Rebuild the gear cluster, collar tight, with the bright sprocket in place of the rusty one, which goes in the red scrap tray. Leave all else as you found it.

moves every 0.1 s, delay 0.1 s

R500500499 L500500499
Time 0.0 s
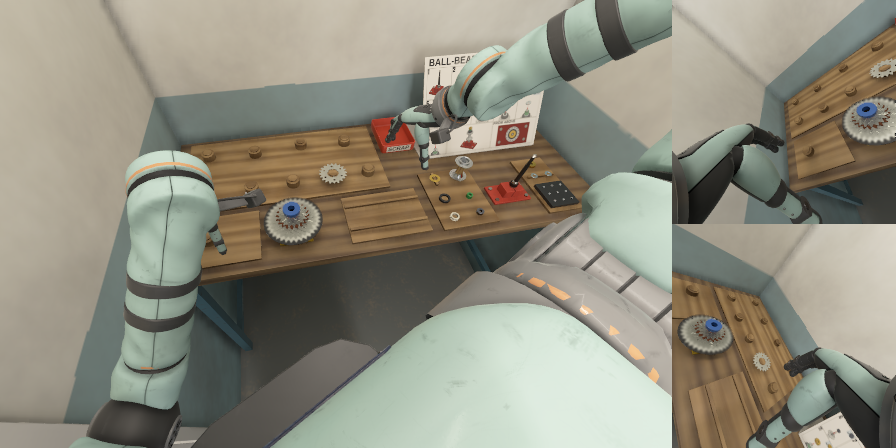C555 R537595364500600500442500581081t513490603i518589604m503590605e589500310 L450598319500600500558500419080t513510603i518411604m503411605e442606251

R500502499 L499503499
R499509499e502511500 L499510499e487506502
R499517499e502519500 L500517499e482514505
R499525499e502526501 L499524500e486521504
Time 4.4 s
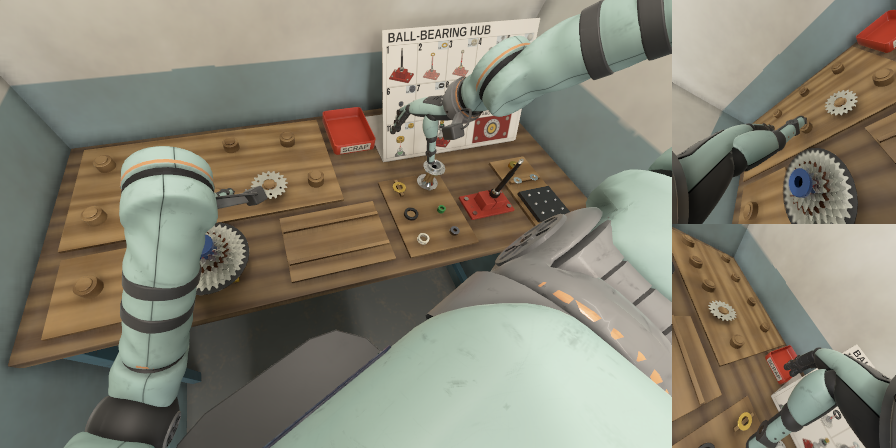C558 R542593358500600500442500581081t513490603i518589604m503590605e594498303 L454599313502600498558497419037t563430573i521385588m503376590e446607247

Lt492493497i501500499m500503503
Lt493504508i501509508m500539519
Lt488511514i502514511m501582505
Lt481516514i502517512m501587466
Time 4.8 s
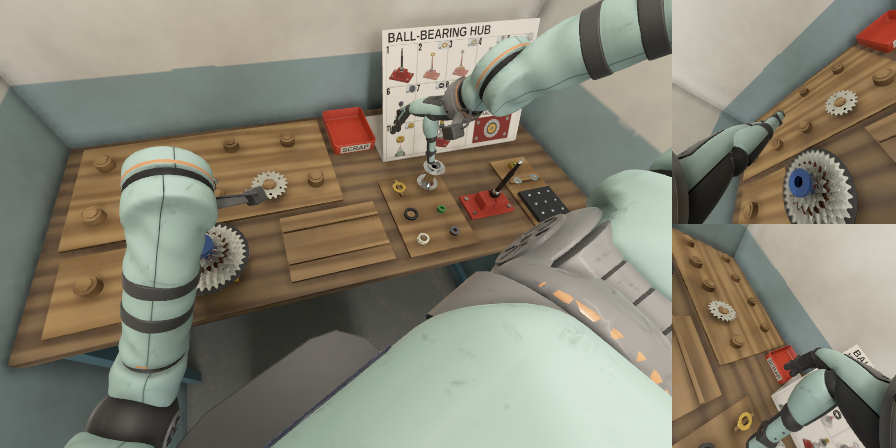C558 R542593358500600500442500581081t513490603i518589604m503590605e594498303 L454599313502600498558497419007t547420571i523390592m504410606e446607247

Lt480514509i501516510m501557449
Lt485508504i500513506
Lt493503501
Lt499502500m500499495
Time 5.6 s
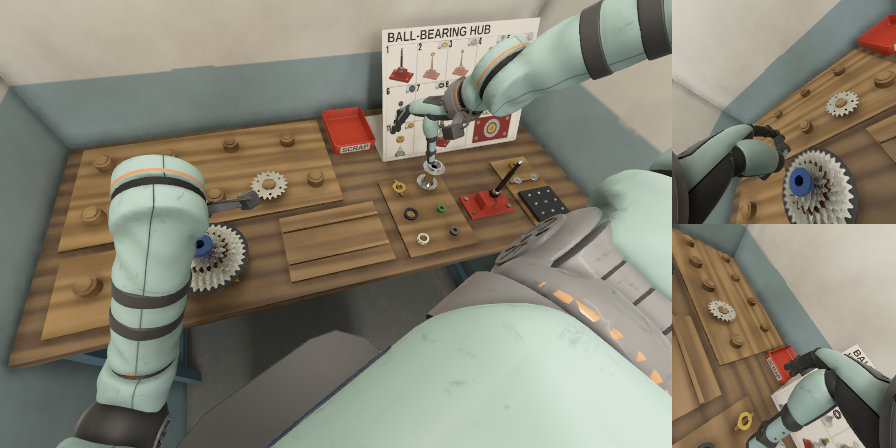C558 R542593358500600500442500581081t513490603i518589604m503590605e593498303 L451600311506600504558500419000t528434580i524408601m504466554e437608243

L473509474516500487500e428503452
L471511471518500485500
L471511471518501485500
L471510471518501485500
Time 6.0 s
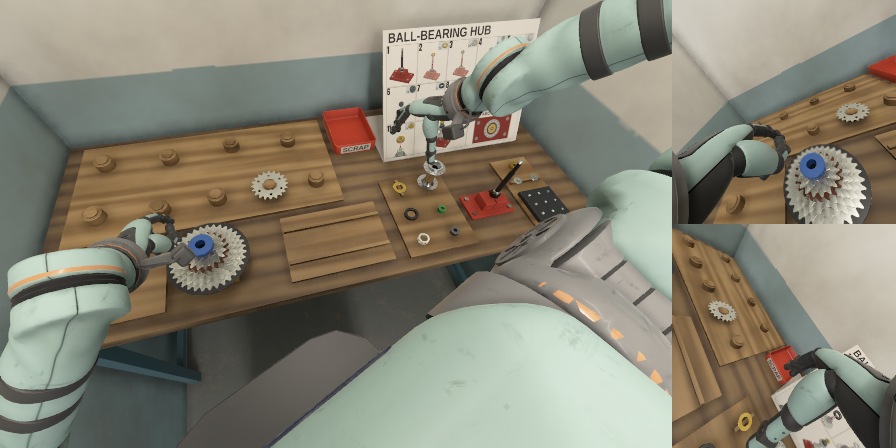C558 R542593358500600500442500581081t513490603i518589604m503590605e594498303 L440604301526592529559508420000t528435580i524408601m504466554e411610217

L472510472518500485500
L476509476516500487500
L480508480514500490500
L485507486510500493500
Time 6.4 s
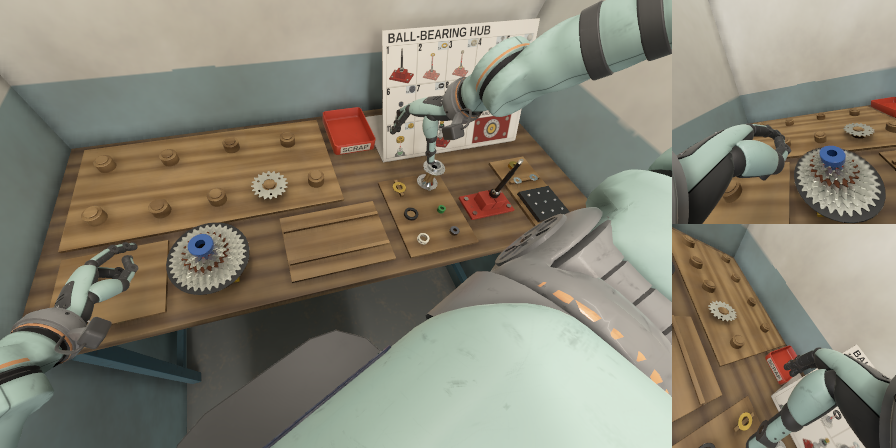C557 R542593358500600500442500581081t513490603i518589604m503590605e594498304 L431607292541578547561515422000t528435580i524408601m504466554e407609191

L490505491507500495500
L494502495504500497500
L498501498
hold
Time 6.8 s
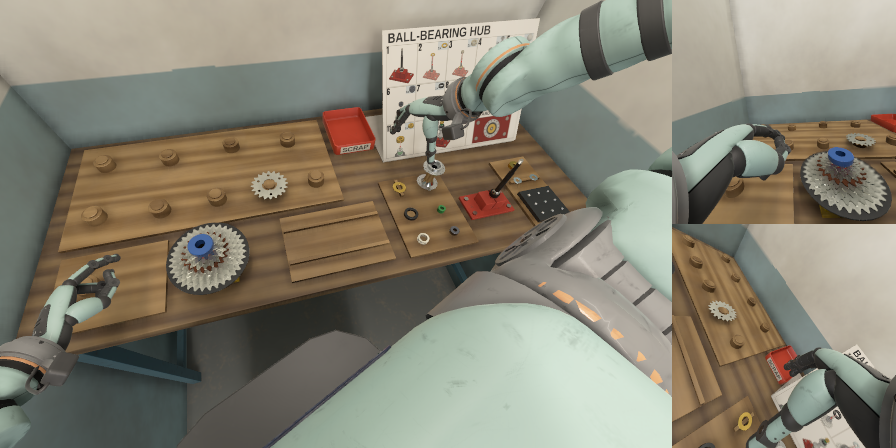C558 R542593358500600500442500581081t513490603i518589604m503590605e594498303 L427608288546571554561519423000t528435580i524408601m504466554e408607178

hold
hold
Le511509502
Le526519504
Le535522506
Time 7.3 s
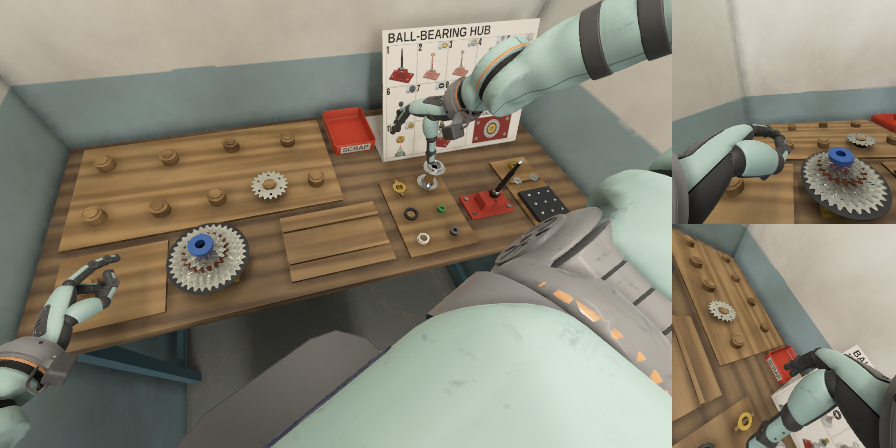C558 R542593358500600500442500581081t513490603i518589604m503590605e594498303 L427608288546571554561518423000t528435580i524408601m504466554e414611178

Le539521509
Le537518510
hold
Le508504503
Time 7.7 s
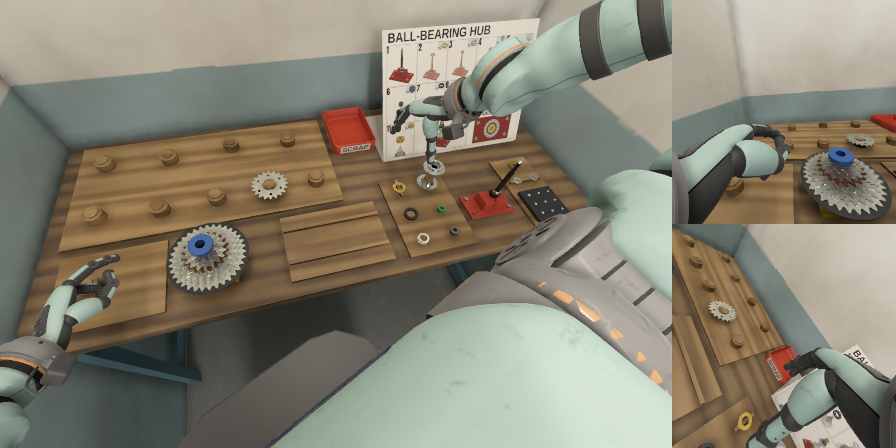C558 R542593358500600500442500581081t513490603i518589604m503590605e594498303 L427608288546571554561518423000t528435580i524408601m504466554e426617182

hold
hold
hold
hold
R499501500500500501500
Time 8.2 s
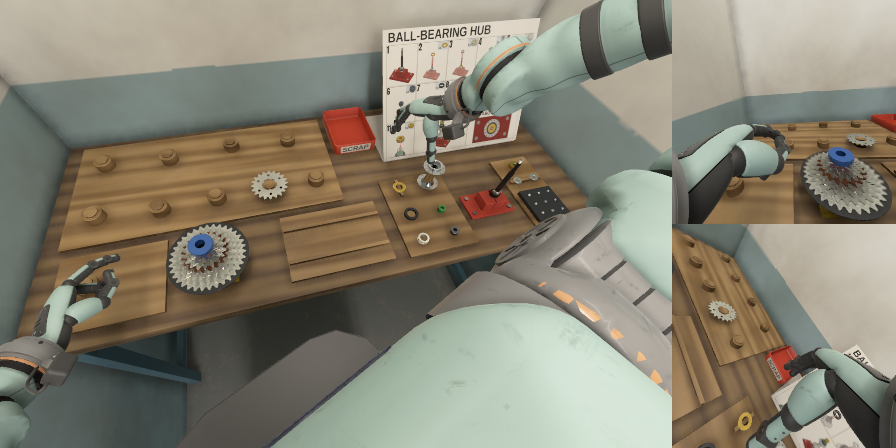C558 R542593358500600500442500581081t513490603i518589604m503590605e594498303 L427608288546571554561518423000t528435580i524408601m504466554e428618182

R495504501499501502500
R491507503499502503500e510517509
R486510504498502505500e515526512
R481513504497502507500e516534516
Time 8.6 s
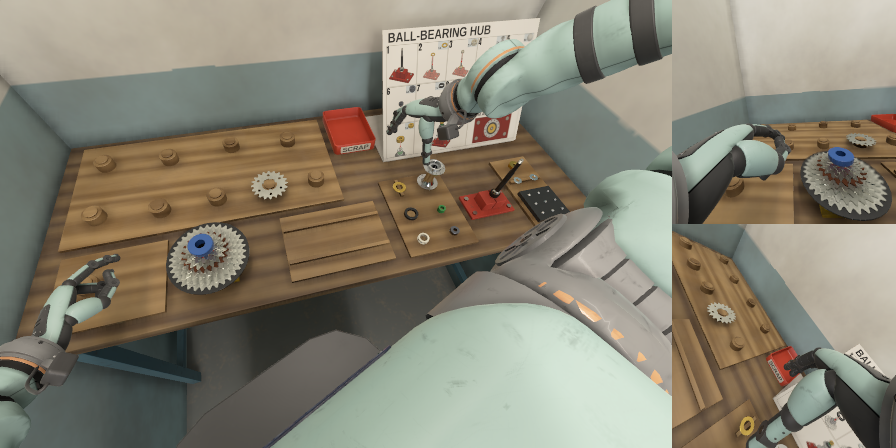C558 R540595358497600499443499582081t513490603i518589604m503590605e596502305 L427608288546571554561518423000t528435580i524408601m504466554e428618182

R473516503496503507500e514541521
R465517501494502508500e510549525
R457518498493500508500
R449518493492498507500
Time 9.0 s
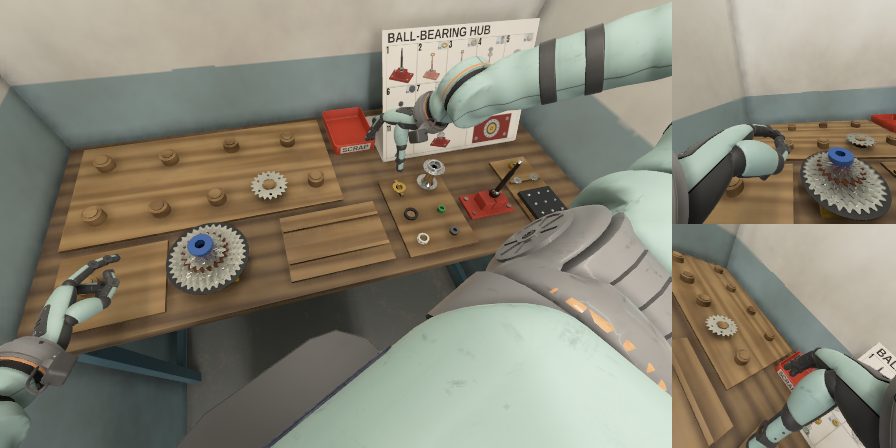C558 R528601360486599492446499584081t513490603i518589604m503590605e602520314 L427608288546571554561518423000t528435580i524408601m504466554e428618182

R441516487492495506500
R435513481494490504500
R432509474497486502500
R431504468500482499500e451552528
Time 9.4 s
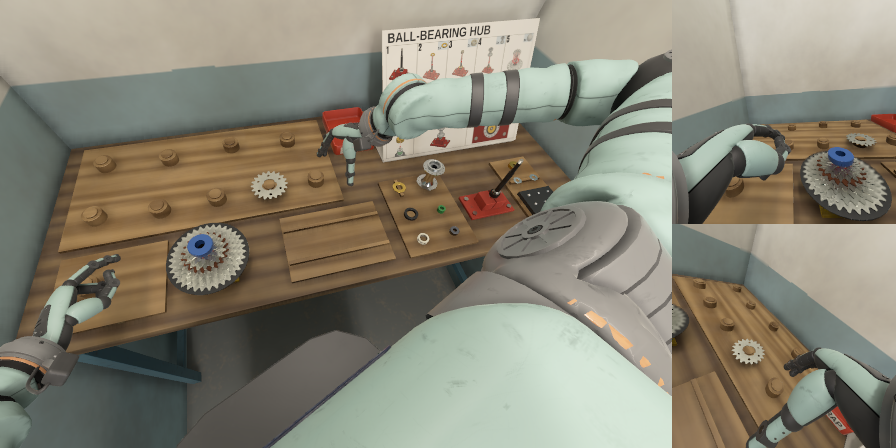C558 R502608354480596479439505579081t513490603i518589604m503590605e595548328 L427608288546571554562518423000t528435580i524408601m504466554e428618182

R431498463503479498500e442547524
R435493460507477497500e437540518 L500500499
R441488458509477497500e435532512
R448485458510479498500e437524506
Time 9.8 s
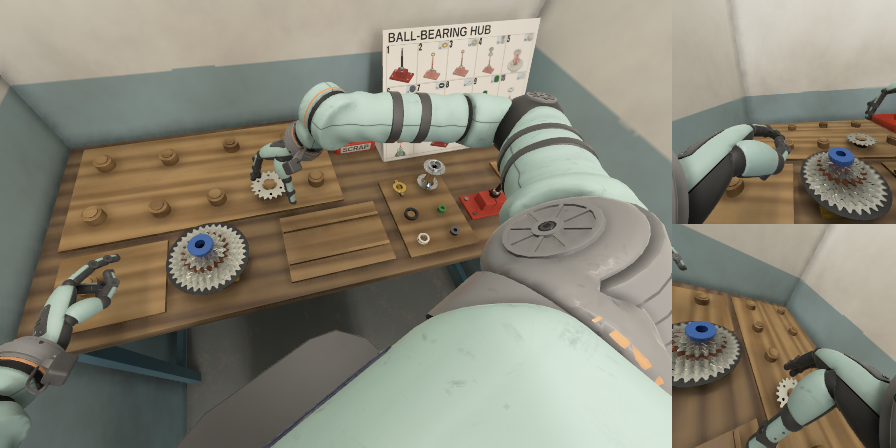C558 R473608338490597478418505557081t513490603i518589604m503590605e570568339 L427608288546571554562518423000t528435580i524408601m504466554e428618182

R455484459510480498500e441517501
R463483462510482499500e446511498
R471485467509485499500e455508496
R479488474507488499500e465505495
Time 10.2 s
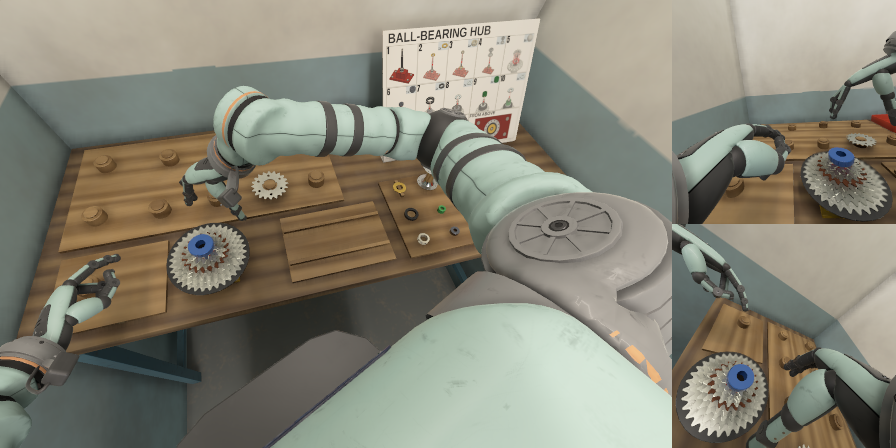C558 R452601322499600492405501530081t513490603i518589604m503590605e544576340 L427608288546571554562518423000t528435580i524408601m504466554e428618182

R486490481505492500500e476502495
R493494489503496501500e487501497
R498498495e496501499
R501500499500499500500
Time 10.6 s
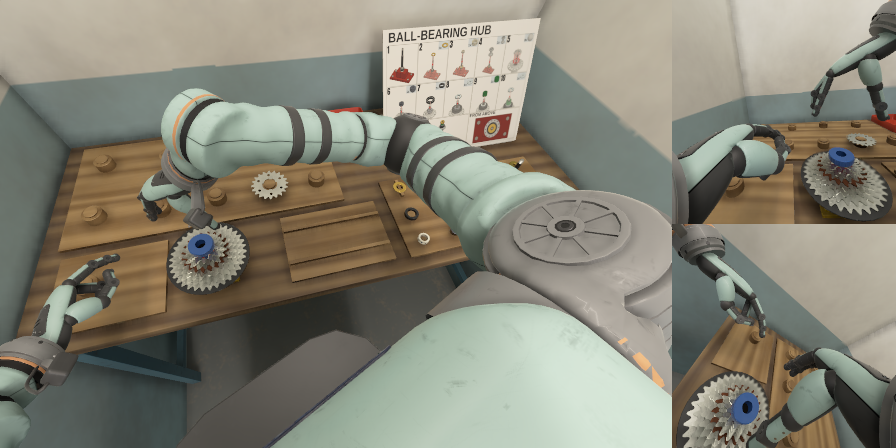C558 R445597313500600500401500517081t513490603i518589604m503590605e532577338 L427608288546571554562518423000t528435580i524408601m504466554e428618182

R501500500
hold
R501501499500501500500t500502501i500498501m500497500
R501504499500505500500t500508501i500492501m500492500
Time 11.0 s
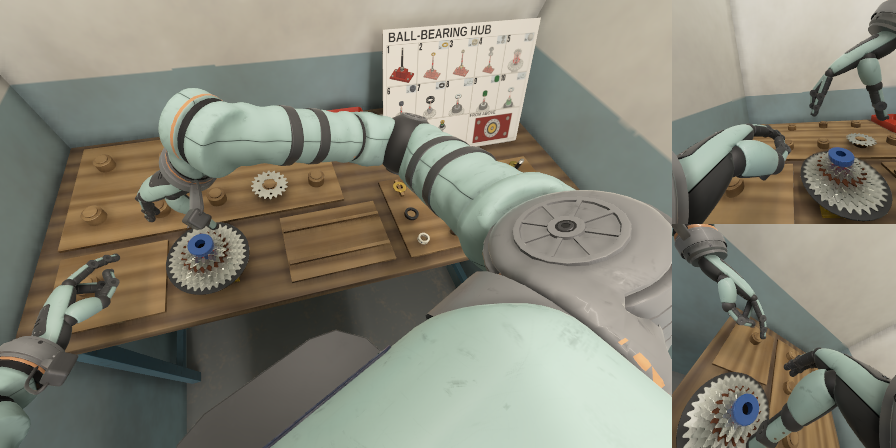C558 R445597313500600500401500516081t513490603i518589604m503590605e532577338 L427608288546571554561518423000t528435580i524408601m504466554e428618182

R501507500500510500500t500511501i500489501m500488500
R501510500500516500500t500512500i500488500m500488500
R501513499500520500500t500504501i500499500m500499500
R500515499500522500500t500516500i500491500m500495500
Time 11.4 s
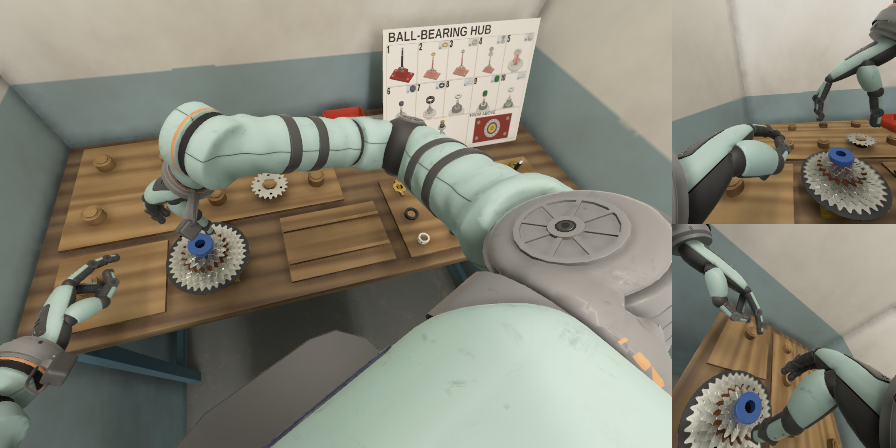C558 R445599313500600500405500531066t513500605i518578605m503579605e531578338 L427608288546571554561518423000t528435580i524408601m504466554e428618182

R500515499500522500500t500503500i500497500
R501515500500522500500t500513499i500491500m500494500e490511490
R501514499500521501500t500496499i500501500m500499500
R501512499501519501500m500499500
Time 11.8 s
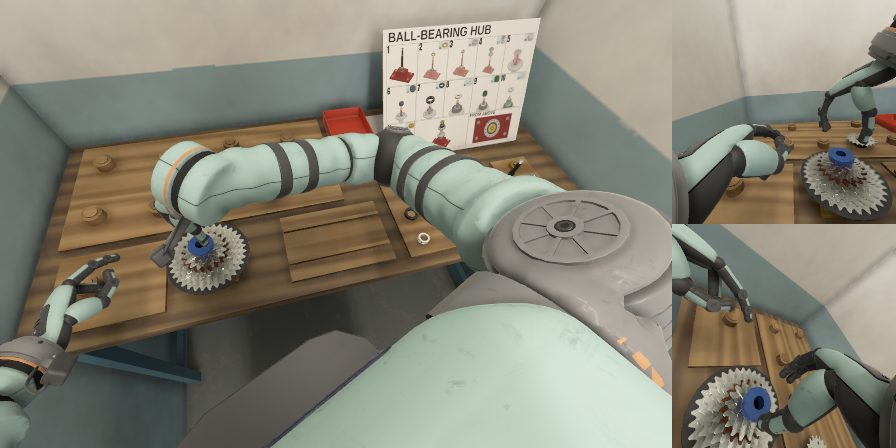C558 R445606313500600499420501561052t513509605i518572606m503574605e527582334 L427608288546571554562518423000t528435580i524408601m504466554e428618182

R501511500501515500500
R500508499500511500500
R500505499500507500500
R501502500500504500500
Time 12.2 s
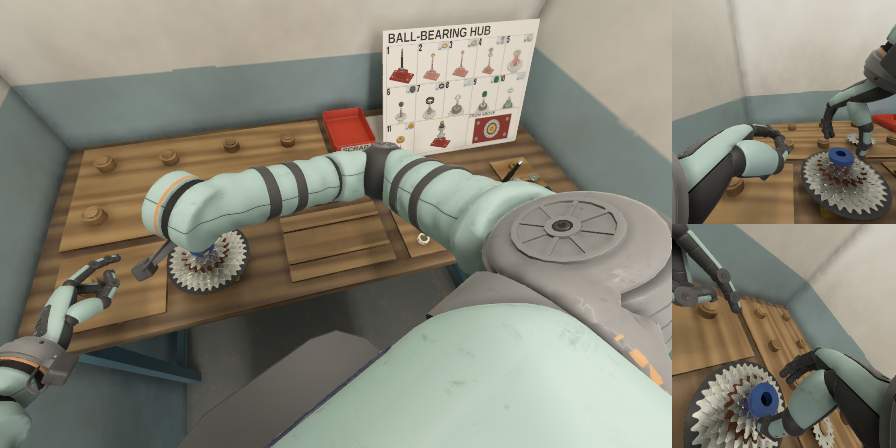C558 R445611313499600500437500578055t513506604i518573606m503573605e524585331 L427609288546571554562518423000t528435580i524408601m504466554e428618182

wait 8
R501500499
hold
hold
R502508500501500500500
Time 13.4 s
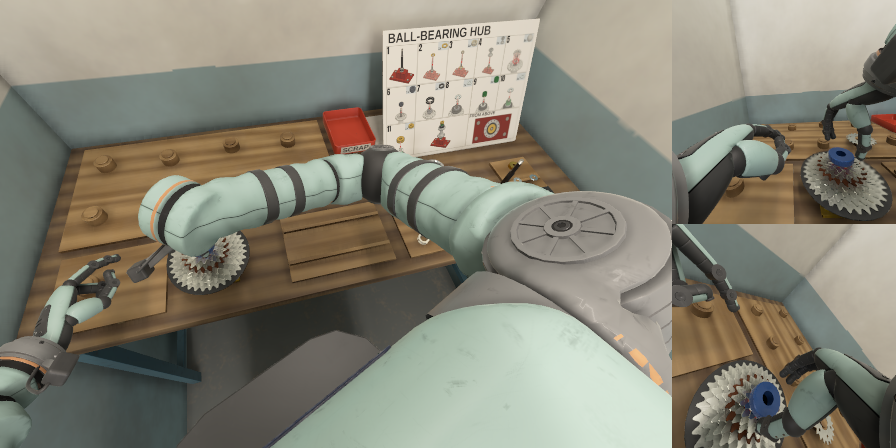C558 R445611313499600500440500580056t513505604i518573606m503573605e523586331 L427609288546571554561518423000t528435580i524408601m504466554e428618182

R502515500502500501500
R501515500503500502500
R501512500
R501507500501500501500
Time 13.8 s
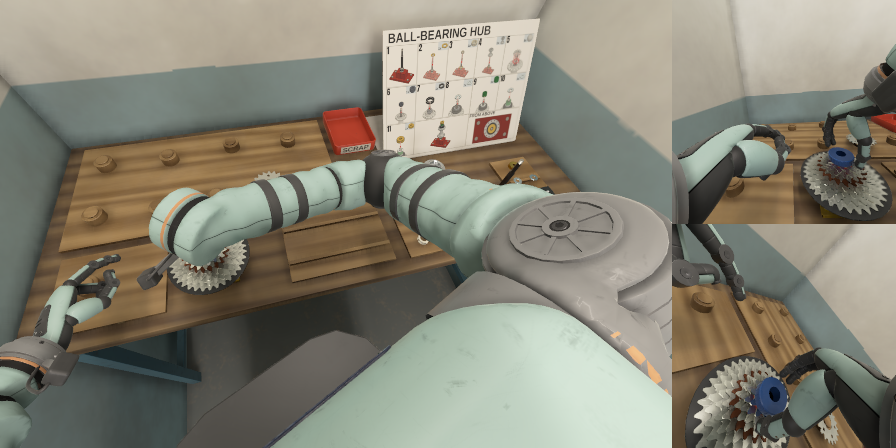C558 R446616314498600502440497580056t513505604i518573606m503573605e525588330 L427609288546571554561518423000t528435580i524408601m504466554e428618182

hold
hold
hold
R501499500500499500500t500506500i500496500m500495500
hold
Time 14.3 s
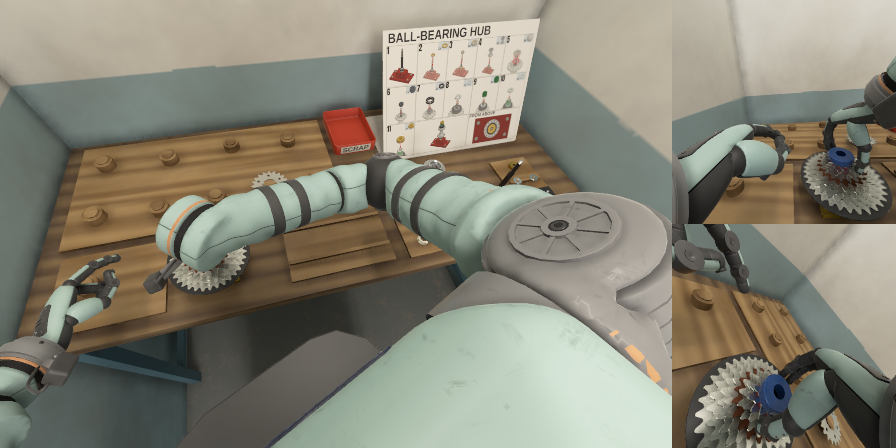C558 R446618314497600503440496580056t513505604i518573606m503573605e526589329 L427609288546571554561518423000t528435580i524408601m504466554e428618182

Rt500506500m500495500
R500500500t500505500i500496500m500495500
Rt500504500i500496500m500495500
Rt500504500i500496500m500495500
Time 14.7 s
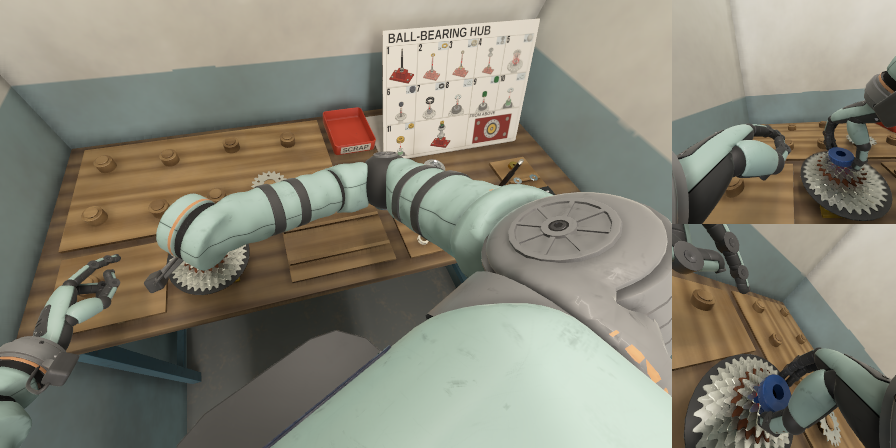C558 R446618314497600503439496579045t513511604i518569606m504568605e526589330 L427609288546571554561518423000t528435580i524408601m504466554e428618182

Rt500499500i500495500m500495500
Ri500495500m500499500
Rt500506499i500496499m500498499
Rt501520497i500488498m500494498
Rt503531492i499481495m500490497
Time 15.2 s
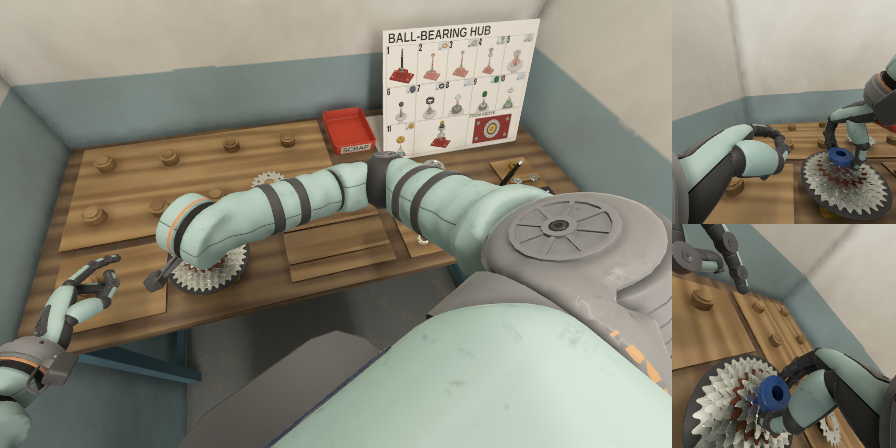C558 R446618314498600503439496579039t513512604i518565606m503564605e526589330 L427609288546571554561518423000t528435580i524408601m504466554e428618182

Rt502524494i499484496m500492498
Rt503525494i499482496m500491498
Rt503524494
hold
Rm501492498
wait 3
Rt503526493
hold
Rt504527492i499481495m500491497
Rt504528492
R501500499500499500500t504529492i499480495
R501500499500495500500t504531490i499478494m501490497
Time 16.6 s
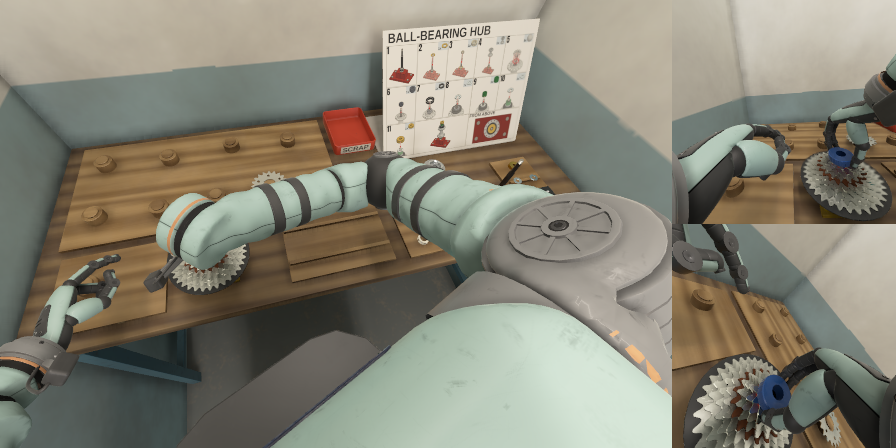C558 R446618314498600503439496579035t512515604i518564605m503562605e526588330 L427609288546571554561518423000t528435580i524408601m504466554e428618182

R501500499500492501500t504532490i499477494m501489497
R500500499500490501500
R500500499500489500500t503534488i500476493
R500500499500489500500
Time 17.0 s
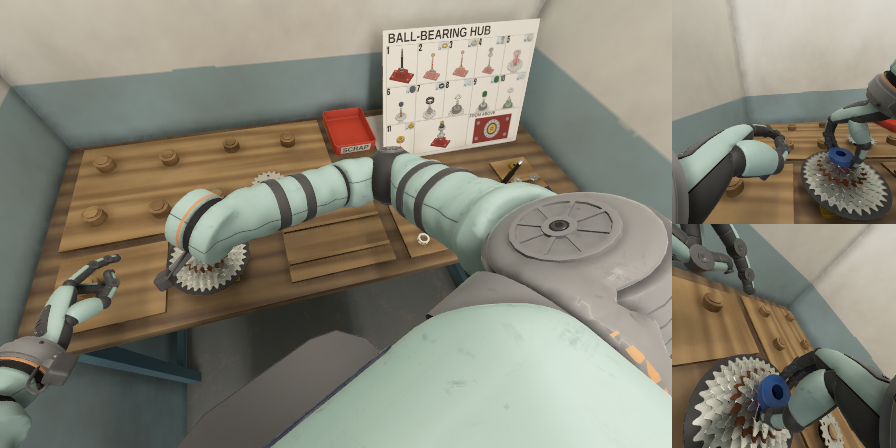C558 R446618314497600503431496572035t514515604i517564605m503561605e528587332 L427609288546571554561518423000t528435580i524408601m504466554e428618182

R500500499500489500500t500534488
R499500498501489500500
R499500498500489501500
R499500498500489501500t496534488
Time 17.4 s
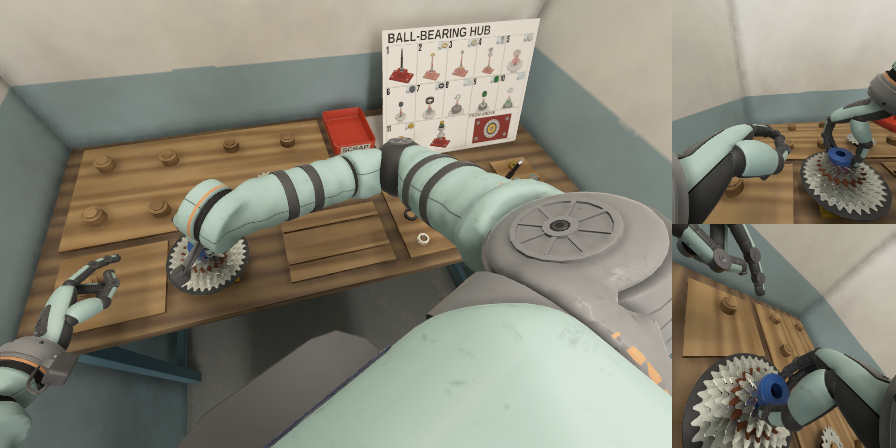C558 R446618314497600503421496561034t518515604i518564605m502560605e531585334 L427609288546571554561518423000t528435580i524408601m504466554e428618182

R499500498500488500500
R499500498500488500500
R499500498500488501500t495534488
R500500498500488501500
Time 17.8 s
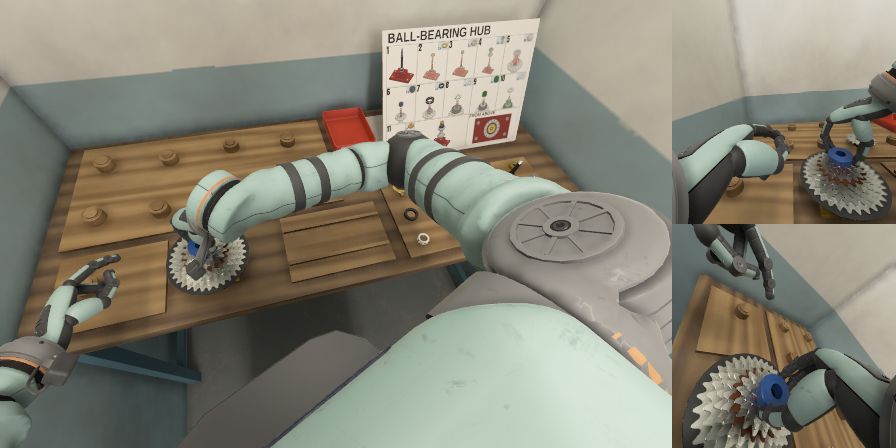C558 R446618315497600502412496547034t517515605i518564605m502560605e534582336 L427609288546571554561518423000t528435580i524408601m504466554e428618182

R500500498500489500500
R500501499500489500500
R500500499500490500500m502488496
R500500500500494500500e502494504
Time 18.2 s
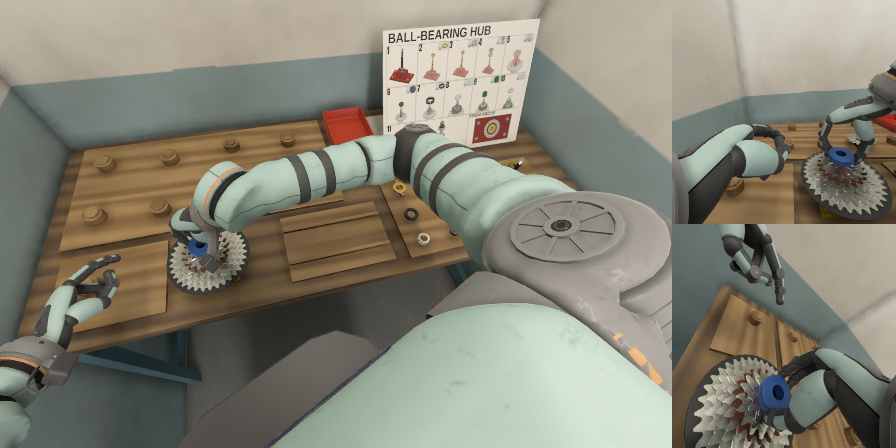C557 R445618314496600501405496532034t509516604i520564605m503562605e537580337 L427609288546571554561518423000t528435580i524408601m504466554e428618182

Rt506533489
hold
hold
Rt507533489
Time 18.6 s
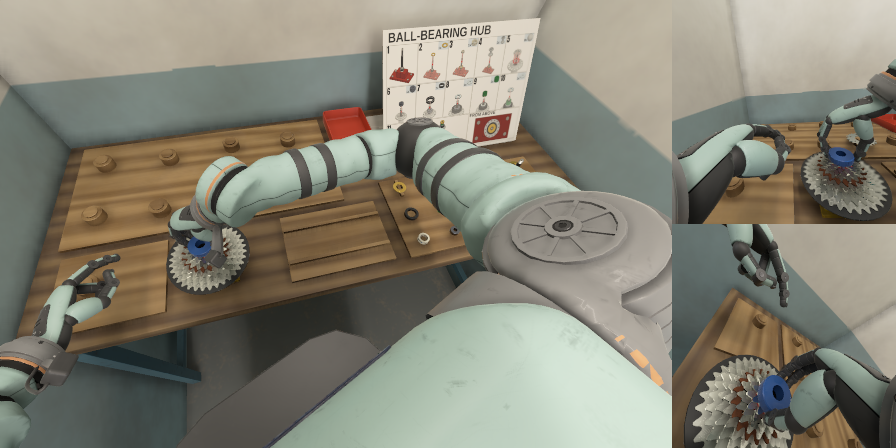C558 R445618314496600501404496527035t508516604i520563605m504562605e537579338 L427608288546571554561518423000t528435580i524408601m504466554e428618182

hold
Rt508533488
hold
hold
Rt508534488i496476493
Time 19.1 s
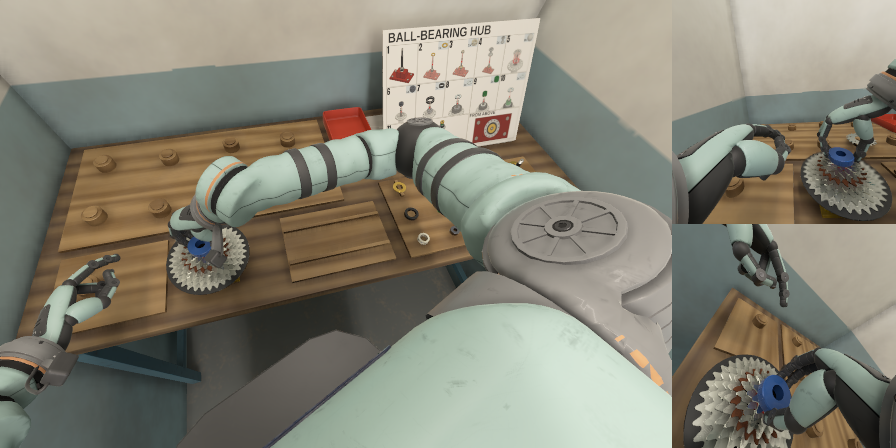C558 R445618314496600501404496527035t510515604i520564605m505562605e537579338 L427608288546571554561518423000t528435580i524408601m504466554e428618182

R501500498500497499500t508529491i496480494m499489496
R500500497500491497500t507525493i497483496m499491497
R500501497499479497500t506521495i499485497m500492498
R500501497499464498500t504520495i499487497m501493498
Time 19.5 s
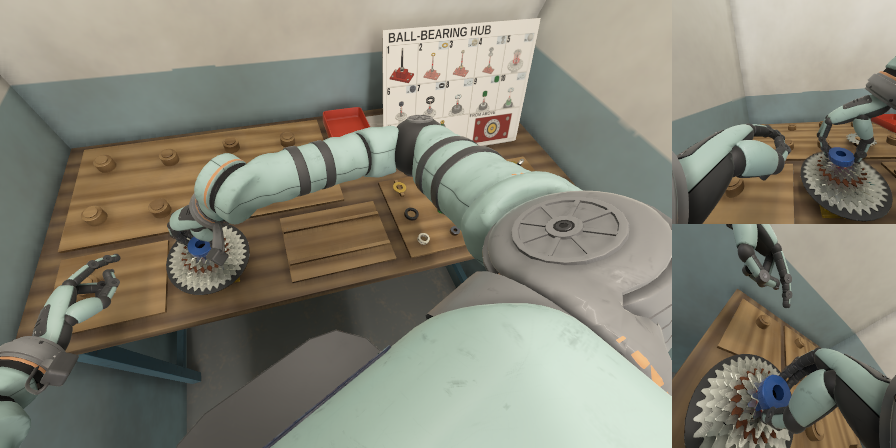C558 R445618314498600501402498521035t513515604i517564605m503562605e537577339 L427608288546571554561518423000t528435580i524408601m504466554e428618182

R501501497500455499500t503518496i499488498m502494499
R501501497500452500500t501517497e493490503
R501501497500451500500t501515497i500488498m502494499
R502501497500451500500t500515497i500487498
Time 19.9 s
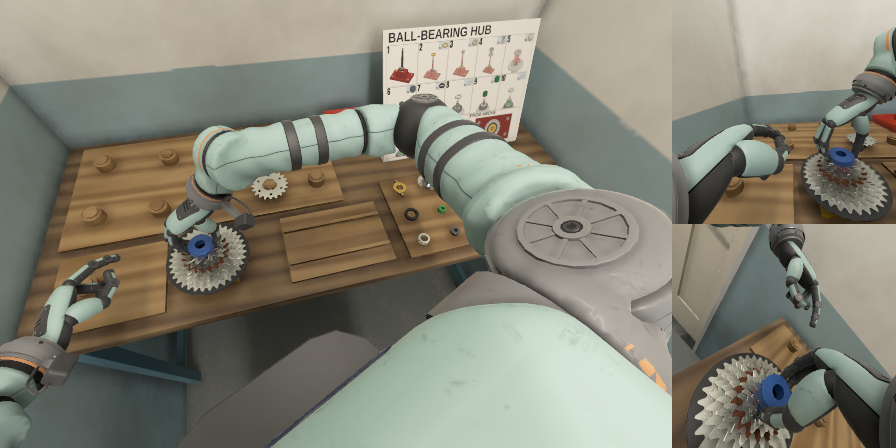C558 R445618314500600500408500460036t514515604i516565605m503562605e536571341 L427608288546571554562518423000t528435580i524408601m504466554e428618182

R502501497500450500500i500488498
R502501498500450499500t501514497i500489498
R502501498500451499500i500489498
R502501498500451500500
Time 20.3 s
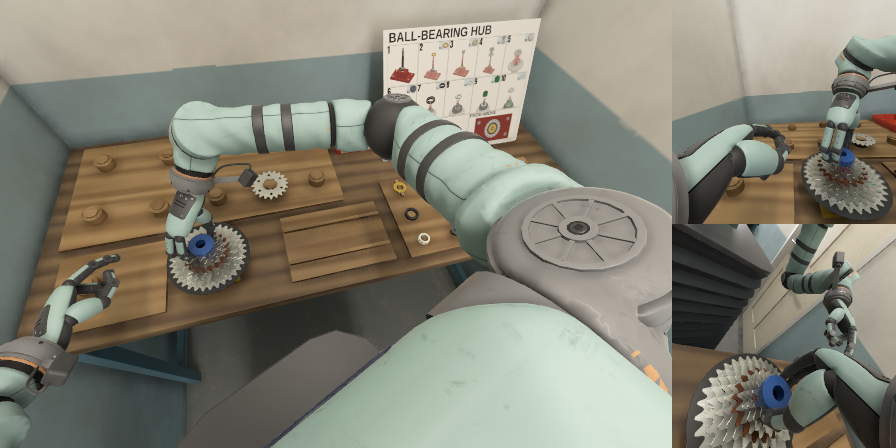C558 R445617314500600500460500408037t513514604i517565605m503563605e524570339 L427608288546571554562518423000t528435580i524408601m504466554e429618182

R503500499501451500500m501495499
R503500500501451499500i500490499
R502501500501450499500i500491499
R502501500501450500500
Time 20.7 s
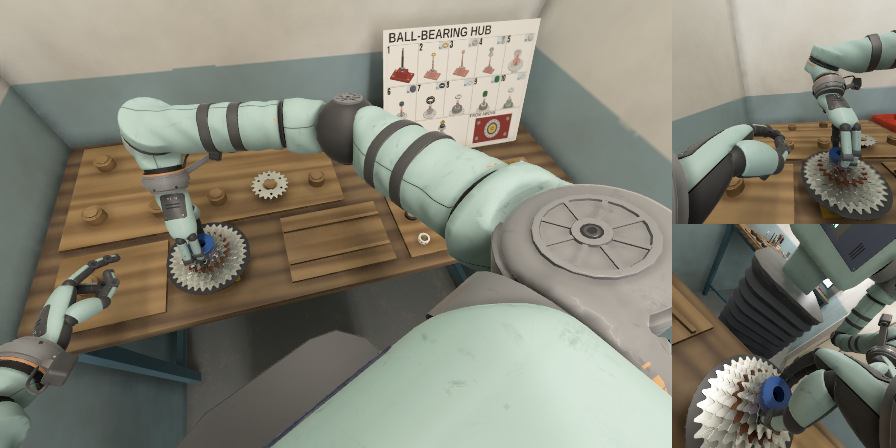C558 R445617313500600499532499405037t512513604i516564605m504562605e506566332 L427608288546571554562518423000t528435580i524408601m504466554e429618182

R502500500501451500500
R502500501501451500500e477484484
R502500501501462500500e484483490
R501500501501483500500
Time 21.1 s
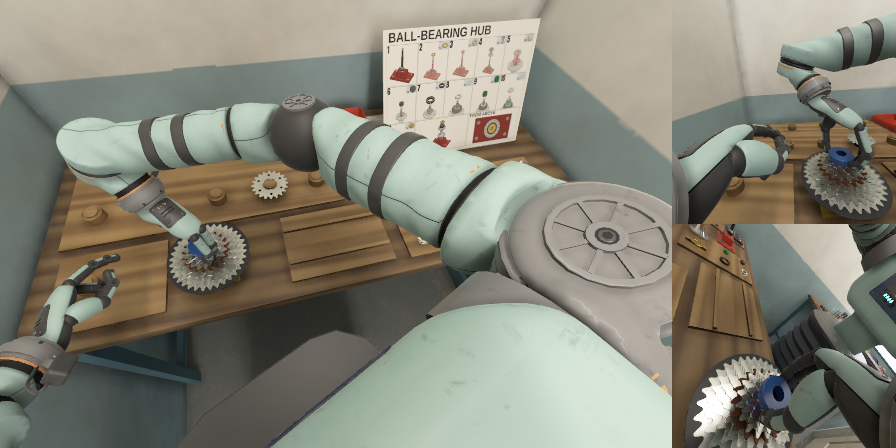C558 R445617313500600499588500453037t513513604i516564605m504562605e493560323 L427608288546571554562518423000t528435580i524408601m504466554e428618182

hold
hold
hold
hold
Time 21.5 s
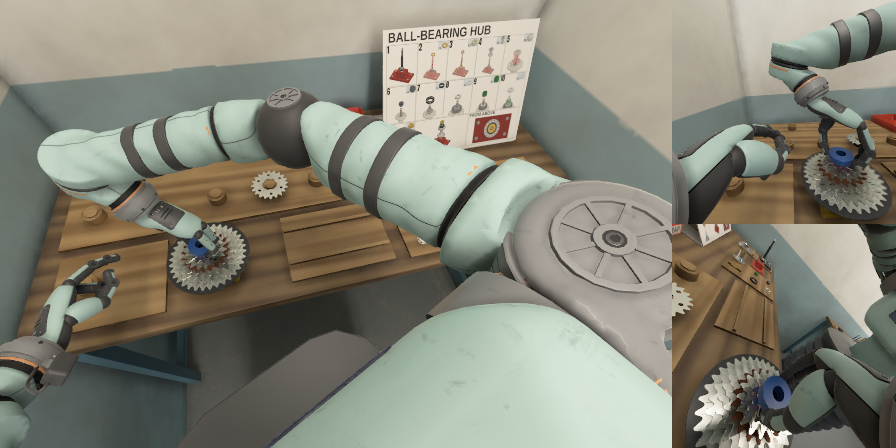C558 R445617313500600499594499467037t513514604i516564605m504563605e491558322 L427608288546571554562518423000t528435580i524408601m504466554e428618182

hold
R501500500500500500500
Rt500515497i501490498
hold
hold
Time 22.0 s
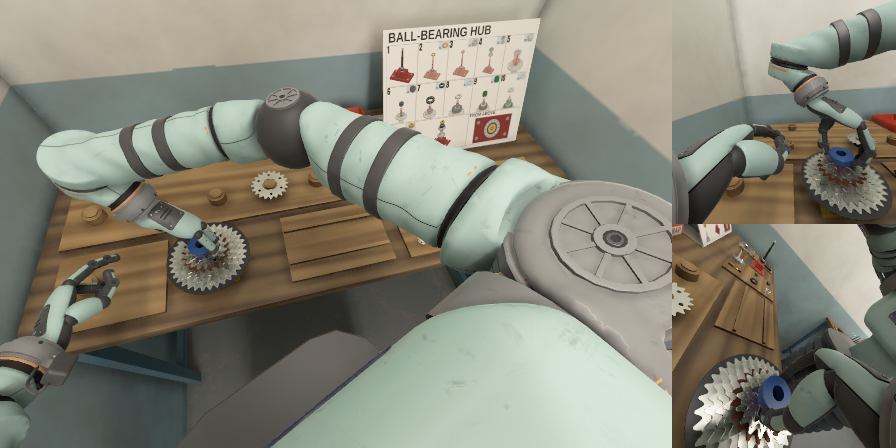C558 R445617313501600499595499467037t513514604i517564605m504563605e491558322 L427608288546571554562518423000t528435580i524408601m504466554e428618182

R501500500500500500500
hold
hold
hold
R501500500501507501500t501510499i500493499m500496499
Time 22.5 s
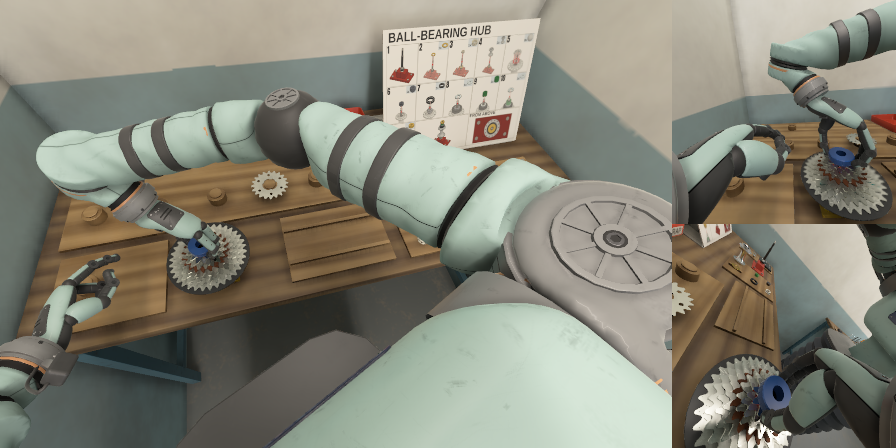C558 R445617313501600499595499468037t512514604i518564605m504563605e491558322 L427608288546571554561518423000t528435580i524408601m504466554e428618182

R502500501501515501500t500503500i500498500m500499500
R502501501501530501500t500499500i500501500m500501500
R501501500500545501500t502499500i500502500m500501500
R501500500500552501500t502499500i500503500m500502500
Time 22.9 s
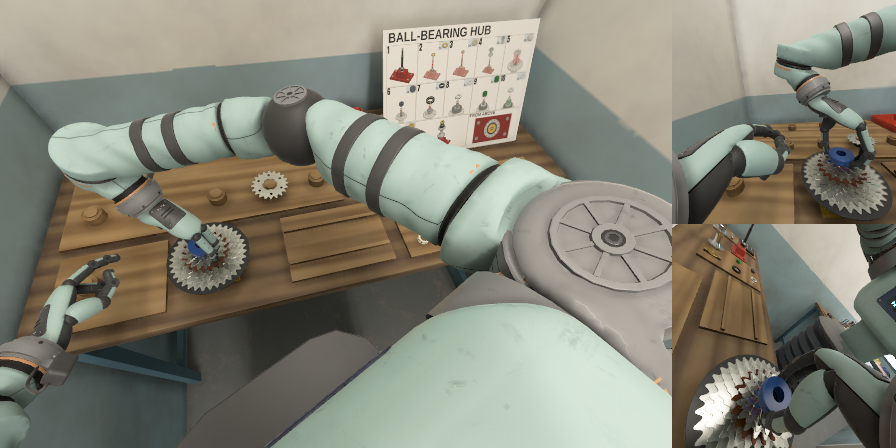C557 R445617314500600500584500445039t510512604i518564605m504563605e494559325 L427608288546571554562518423000t528435580i524408601m504466554e428618182

R501500500500553500500t502498500i500503500m500503500
R501501500499553500500t501494500i500506500m500508500
R501501500499554501500i500506500m500510500
R501500499499554501500e546503521
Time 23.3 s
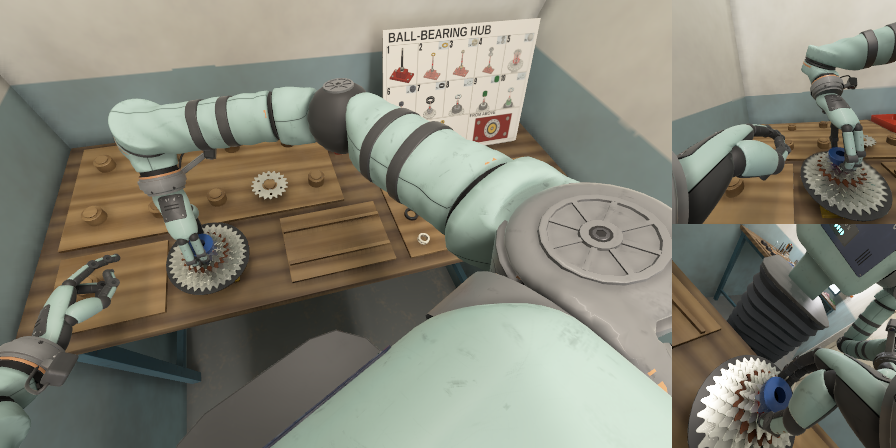C558 R445617314500600501521501402045t512510604i518568605m504567605e508562334 L427608288546571554561518423000t528435580i524408601m504466554e428618182

R501499499499553501500t500499500m500503500
R501500499499553500500m500499500
R500500499500553500500
R500500499500552501500
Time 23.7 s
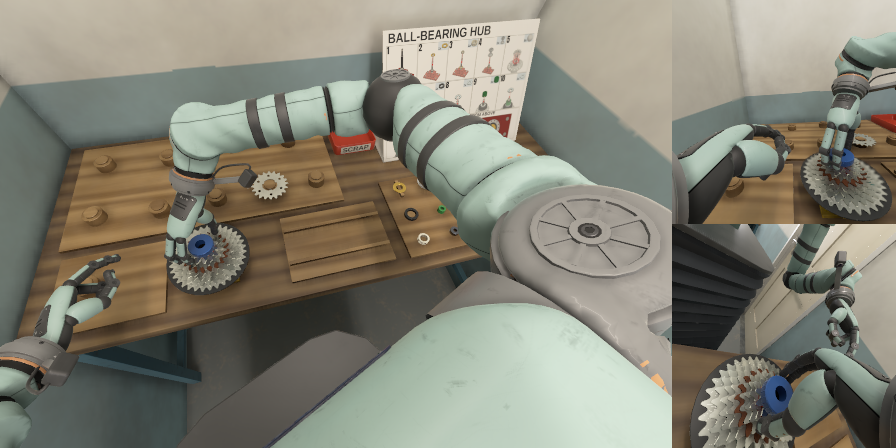C558 R445618314501600501443501418055t512506604i518573605m504574605e527562342 L427609288546571554561518423000t528435580i524408601m504466554e428618182

R501500498499551501500e517487506
R502499497499550501500e512509501
R501499498500551501500
R499499500500554501500
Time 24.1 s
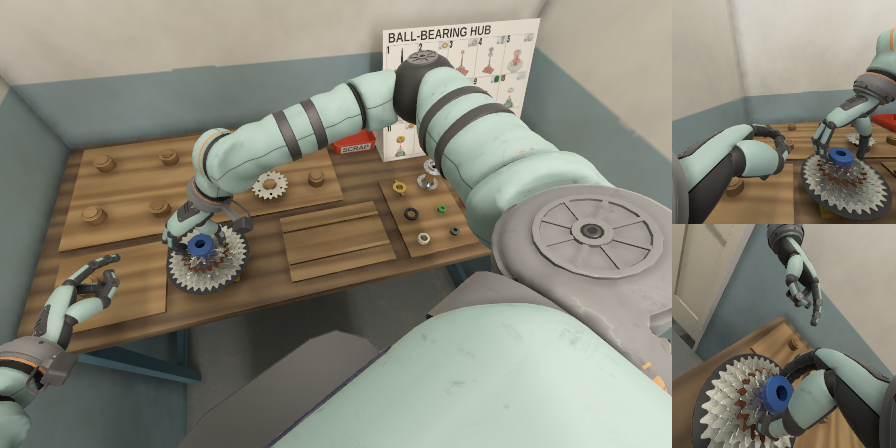C558 R446618313502600500400502491054t512506604i518573605m504573605e535561344 L427608288546571554561518423000t528435580i524408601m504466554e428618182

R498499500501554501500
R499499500501553501500
R500499500501551501500
R500500500501533500500
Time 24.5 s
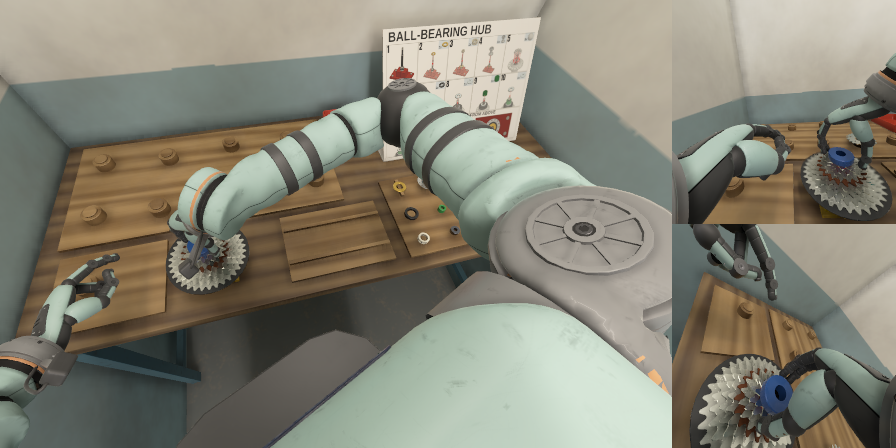C558 R445617313500600499419501558054t512506604i518573605m504573605e527566341 L427608288546571554561518423000t528435580i524408601m504466554e428618182

hold
R501500500501502499500
hold
hold
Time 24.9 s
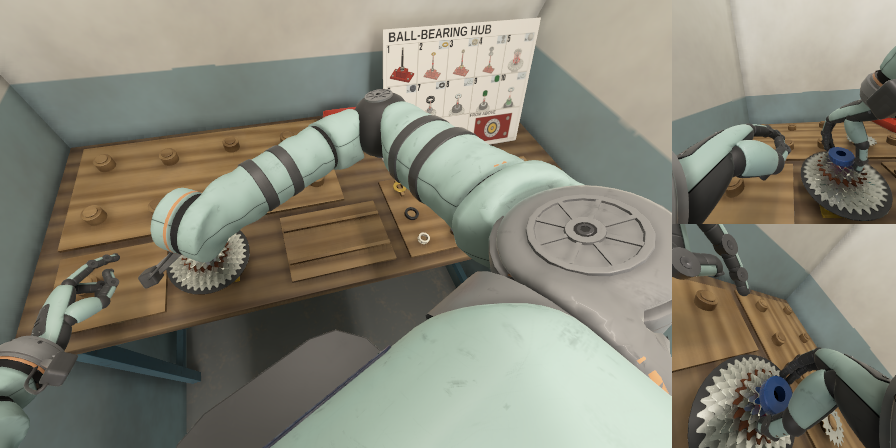C558 R445617314500600500439500579054t512506604i518573605m504573605e521568338 L427608288546571554561518423000t528435580i524408601m504466554e428618182

R500500499500494500500t500503500i500498500m499498500
R501500499500486500500t500508500i500492500m499492500
R502500499500470500500t500512500i500488500m500488500
R501500500500455500500t500512500i500488500m500488500
